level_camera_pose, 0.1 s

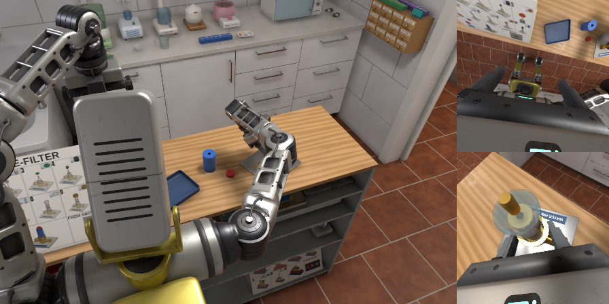R 168 855 923, 65 73 -18, -28 1 -96, 58. L -273 467 617, 0 100 0, 94 0 35, 110. Base. Camera 931, 1 68 73, 100 -1 0
R542714481565573482472501404058 L432617404500600500594500535110 B500500500

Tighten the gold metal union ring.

R542714481565573478468501405074
